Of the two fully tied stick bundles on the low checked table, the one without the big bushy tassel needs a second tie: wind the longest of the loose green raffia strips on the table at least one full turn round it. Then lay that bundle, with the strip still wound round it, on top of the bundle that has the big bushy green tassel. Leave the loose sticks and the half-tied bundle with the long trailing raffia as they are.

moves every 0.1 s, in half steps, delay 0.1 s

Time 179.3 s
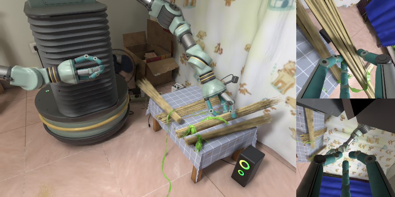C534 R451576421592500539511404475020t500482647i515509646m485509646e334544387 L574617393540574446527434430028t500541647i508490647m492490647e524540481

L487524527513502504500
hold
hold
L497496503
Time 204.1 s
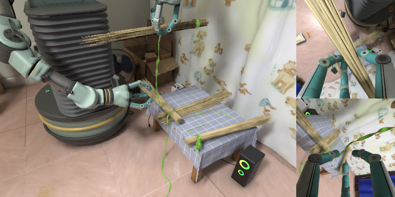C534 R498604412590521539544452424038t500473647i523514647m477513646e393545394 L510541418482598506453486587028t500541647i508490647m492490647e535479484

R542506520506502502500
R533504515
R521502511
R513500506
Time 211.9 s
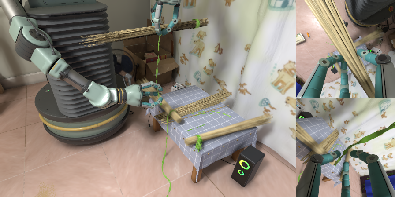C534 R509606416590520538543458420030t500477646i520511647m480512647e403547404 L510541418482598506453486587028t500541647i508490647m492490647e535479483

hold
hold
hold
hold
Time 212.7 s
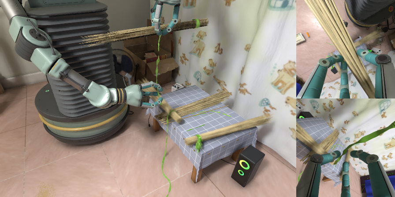C534 R509606416590520538543458420030t500477646i520511647m480512647e403547404 L510541418482598506453486587028t500541647i508490647m492490647e535479483

hold
hold
hold
hold
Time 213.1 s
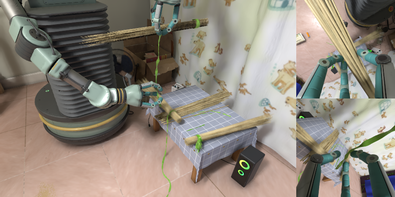C534 R509606416590520538543458420030t500477646i520511647m480512647e403547404 L510541418482598506453486587028t500541647i508490647m492490647e535479483

hold
hold
hold
hold
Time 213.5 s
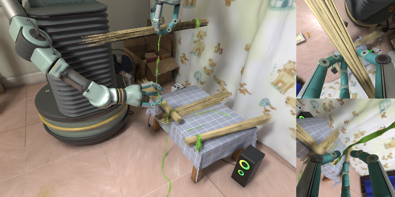C534 R509606416590520538543458420030t500477646i520511647m480512647e403547404 L510541418482598506453486587028t500541647i508490647m492490647e535479483

hold
hold
hold
hold
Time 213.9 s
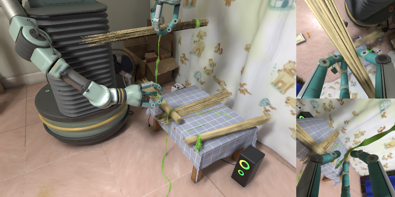C534 R509606416590520538543458420030t500477646i520511647m480512647e403547404 L510541418482598506453486587028t500541647i508490647m492490647e535479483

hold
hold
hold
hold
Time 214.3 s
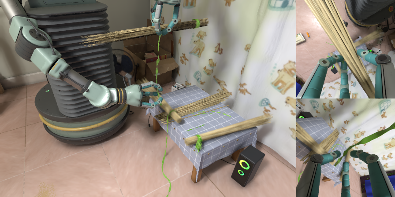C534 R509606416590520538543458420030t500477646i520511647m480512647e403547404 L510541418482598506453486587028t500541647i508490647m492490647e535479483

hold
hold
hold
hold
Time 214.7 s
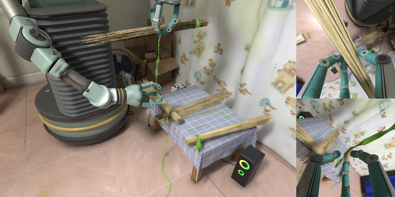C534 R509606416590520538543458420030t500477646i520511647m480512647e403547404 L510541418482598506453486587028t500541647i508490647m492490647e535479483

Ri499499500m501499500
Rt500505500i495497500m504497500
R496496501
Rt500505500i495497500m504497500
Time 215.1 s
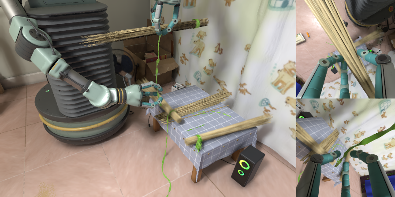C534 R509606416590520538543458420027t500478647i518511647m481511647e403547404 L510541418482598506453486587028t500541647i508490647m492490647e535479483

Rt500505500i495497500m505497500
Rt500505500i495497500m505498500
Rt500505500i495497500m505498500
Rt500505500i494497499m505497500
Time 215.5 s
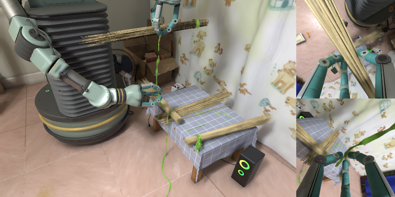C534 R509606416590520538543458420014t500485647i512507647m487507647e403547404 L510541418482598506453486587028t500541647i508490647m492490647e535479483

Rt500505500i494497499m505497500
Rt500505500i495497500m505497500
Rt500505500i496497500m505497500
Rt500505500i495497500m506496499
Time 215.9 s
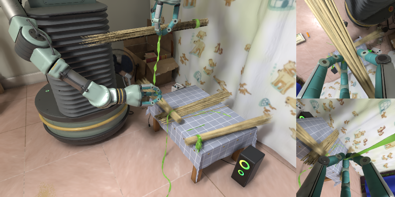C534 R509606416590520538543458420002t500490647i506504647m491505648e403547404 L510541418482598506453486587028t500541647i508490647m492490647e535479483

Rt500506499i494497499m507495498
Rt500507499m508495498
Rt500504498i496498498m505496497
Rt500517490i481489486m521487485
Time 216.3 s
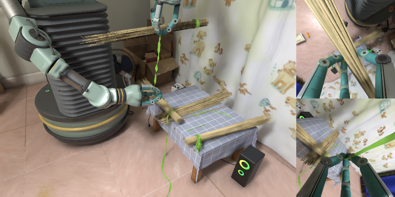C534 R509606416590520538543458420000t500492648i504503648m493505649e403547404 L510541418482598506453486587028t500541647i508490647m492490647e535479483

Rt500529481i467481470m535479469
Rt500536472i459476455m542475454
Rt500534473m541477456
Rt500533474
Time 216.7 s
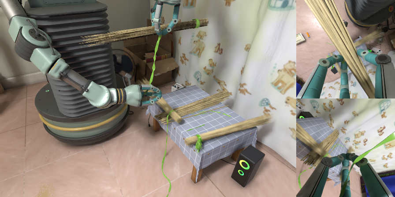C534 R509606416590520538543458420000t500495647i505503648m495503648e403547404 L510541418482598506453486587028t500541647i508490647m492490647e535479483

hold
hold
hold
hold
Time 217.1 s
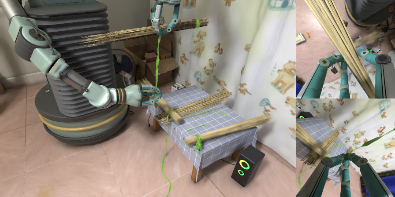C534 R509606416590520538543458420000t500495647i504503648m495503648e403547404 L510541418482598506453486587028t500541647i508490647m492490647e535479483

hold
hold
hold
hold
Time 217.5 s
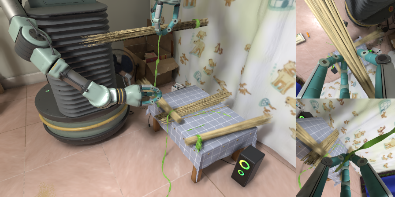C534 R509606416590520538543458420000t500495647i504503648m495503648e403547404 L510541418482598506453486587028t500541647i508490647m492490647e535479483

hold
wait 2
R497496501499504504500t500532475i460477457m539477458
R497494503497508508500t500521484i472483473m528484473
R497494503496514513500t500498495i496497492m504498492
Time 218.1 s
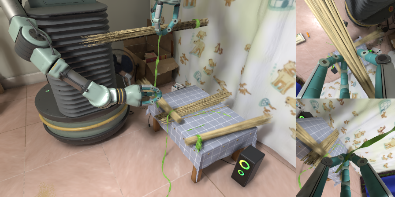C534 R509606416590521538543458420000t500495647i504503648m495503648e403547404 L510541418482598506453486587028t500541647i508490647m492490647e535479483

R496492505492518516500t500484499i514507498m487507498
R494492504491520520500t500484501i515509500m486508500
R496492507490522522500t500487502
R495492509490520522500
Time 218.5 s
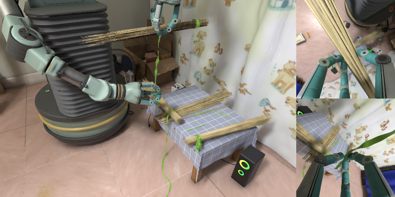C534 R508606416591529529539459418015t500483646i513507645m487507645e399545399 L510541418482598506453486587028t500541647i508490647m492490647e535479483

R495492509490520522500
R495492509490520522500m499501500
R494494506490522522500
R495494503490522522500
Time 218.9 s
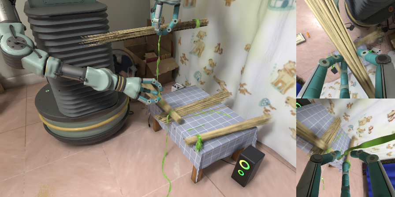C534 R508605417589541517535459416029t500477646i520511647m480511647e391553400 L510541418482598506453486587028t500541647i508490647m492490647e535479483

R494494500490522522500
R496494501492520518500
R497494501493516515500
hold
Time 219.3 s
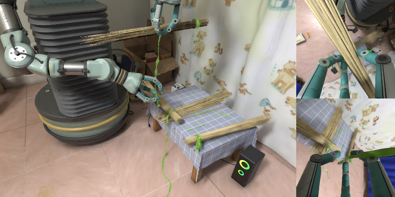C534 R507605417585552505530459414030t500477646i520512647m480511647e388561407 L510541418482598506453486587028t500541647i508490647m492490647e535479483

hold
hold
hold
hold
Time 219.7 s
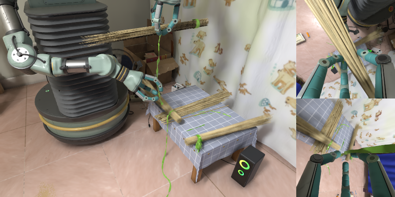C534 R507605417583556500528458414030t500477646i520512647m480511647e389562409 L510541418482598506453486587028t500541647i508490647m492490647e535479483

hold
hold
hold
hold
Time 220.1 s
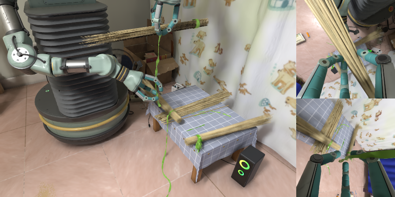C534 R507605417583556500528458414030t500477646i520512647m480511647e389562409 L510541418482598506454486587028t500541647i508490647m492490647e535479483

hold
hold
hold
hold
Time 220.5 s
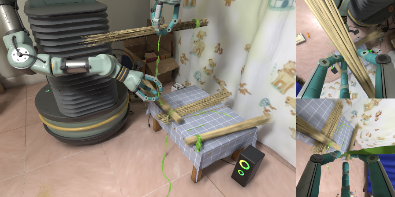C534 R507605417583556500528458414030t500477646i520512647m480511647e389562409 L510541418482598506454486587028t500541647i508490647m492490647e535479483

hold
hold
hold
hold
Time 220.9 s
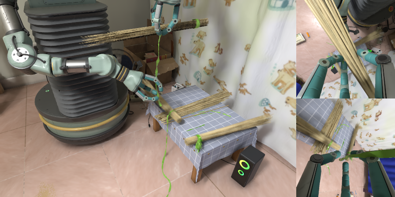C534 R507605417583556500528458414030t500477646i520512647m480511647e389562409 L510541418482598506453486587028t500541647i508490647m492490647e535479483

hold
hold
hold
hold
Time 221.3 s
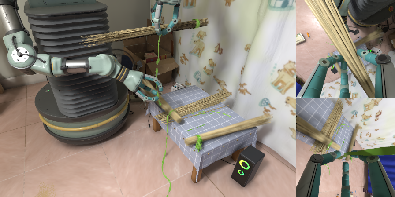C534 R507605417583556500528458414030t500477646i520512647m480511647e389562409 L510541418482598506453486587028t500541647i508490647m492490647e535479483

hold
hold
hold
hold
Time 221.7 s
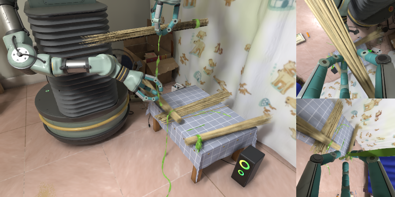C534 R507605417583556500528458414030t500477646i520512647m480511647e389562409 L510541418482598506453486587028t500541647i508490647m492490647e535479483

hold
hold
hold
hold
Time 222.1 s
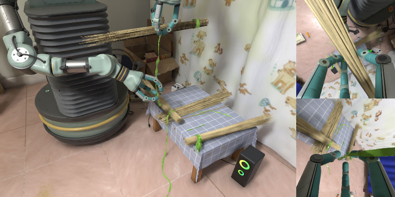C534 R507605417583556500528458414030t500477646i520512647m480511647e389562409 L510541418482598506453486587028t500541647i508490647m492490647e535479483

hold
hold
hold
hold
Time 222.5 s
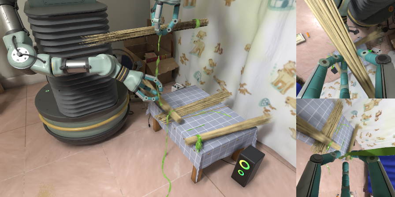C534 R507605417583556500528458414030t500477646i520512647m480511647e389562409 L510541418482598506453486587028t500541647i508490647m492490647e535479483

hold
hold
hold
hold
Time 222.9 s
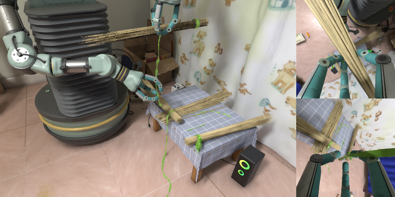C534 R507605417583556500528458414030t500477646i520512647m480511647e389562409 L510541418482598506453486587028t500541647i508490647m492490647e535479483

hold
hold
hold
hold
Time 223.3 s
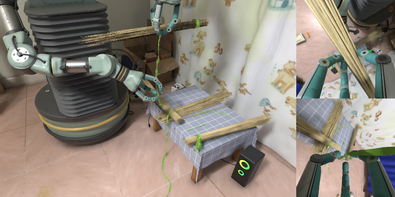C534 R507605417583556500528458414030t500477646i520512647m480511647e389562409 L510541418482598506453486587028t500541647i508490647m492490647e535479483

hold
hold
hold
R499498502t500504500i495497500m505498500
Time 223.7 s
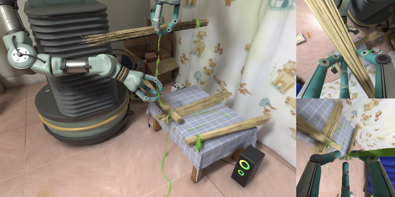C534 R507605417583556500528458414030t500477646i520512647m480511647e389562409 L510541418482598506453486587028t500541647i508490647m492490647e535479483

R499498504
Rt500504500i495497500m505497500
Rt500504501i495497500m505497500
R499496502t500504501i495497500m505497500
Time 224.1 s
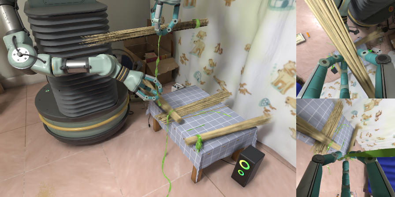C534 R507605417583556500528458414021t500481646i516509647m484509647e389562409 L510541418482598506453486587028t500541647i508490647m492490647e535479483

Rt500505500i495497500m505497500
Rt500506500i495497500m505497500
Rt500506500i495497500m505497500
Rt500506500i495497500m505497500
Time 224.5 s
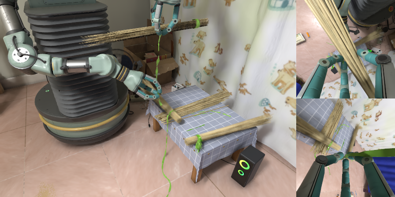C534 R508605417583556500528458414009t500487647i510506647m490506647e389562409 L510541418482598506453486587028t500541647i508490647m492490647e535479483

Rt500506499i494497499m505497499
Rt500507499i494496499m505497499
Rt500507499i493495498m506496499
Rt500503498i497497498
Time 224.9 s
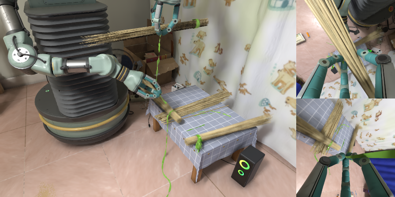C534 R508605417583556500528458414001t500490648i507505649m494504647e389562409 L510541418482598506453486587028t500541647i508490647m492490647e535479483

Rt500510495i488492493m509494495
Rt500523486i472483478m524486480
Rt500533477i461477462m535480464
Rt500535473i459476456m538478458
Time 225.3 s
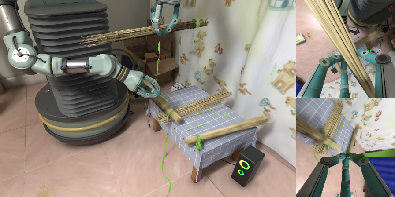C534 R508605417583556500528458414000t500493648i506504648m496502648e389562409 L510541418482598506453486587028t500541647i508490647m492490647e535479483

hold
hold
hold
R482486515514494490500
R464474532528486480500
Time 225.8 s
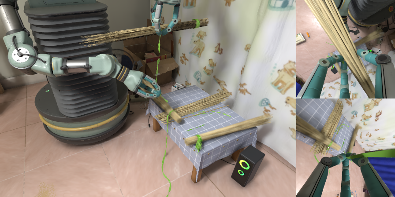C534 R508605417583556500528458414000t500494647i506504648m496502647e389562409 L510541418482598506453486587028t500541647i508490647m492490647e535479483

R445460551542478468500
R435450563549474461500e433470435
R428442569556472458500
R418432574566474459500
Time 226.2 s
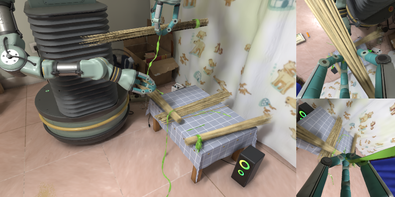C534 R501600424589542517532470410000t500494647i506504648m496502647e380562404 L510541418482598506453486587028t500541647i508490647m492490647e535479483

R410420580574480468500
R407404583582490483500
R409388581585498499500
R418374574587502510500
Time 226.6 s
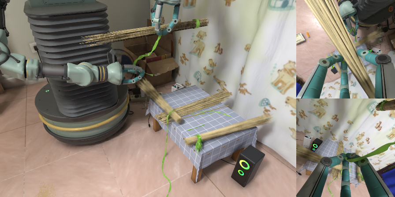C534 R488588436591515538539498408000t500494647i506504648m496502647e372554393 L510541418482598506453486587028t500541647i508490647m492490647e535479483

R428360558587502517500
R435348542587500523500
R442342521589498530500e440572583
R450338498590498534500e473548561
